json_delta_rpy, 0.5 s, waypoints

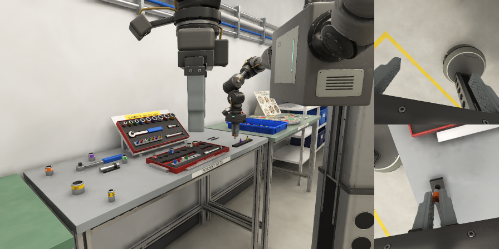R 237 -461 957, 0 0 -100, 79 -61 0, 11. L 411 469 1202, 0 0 -100, 0 -100 0, 110. Base. Camera 395 821 1255, 9 -98 -18, -100 -9 -2

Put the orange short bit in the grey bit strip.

{"right": {"position": {"x": 121.3, "y": 142.4, "z": 20.1}, "rotation": {"roll": -0.2, "pitch": 0.3, "yaw": 0.1}, "grip": 0.00}, "left": {"position": {"x": 0.7, "y": 0.7, "z": -0.5}, "rotation": {"roll": 0.0, "pitch": 0.1, "yaw": 0.0}}}
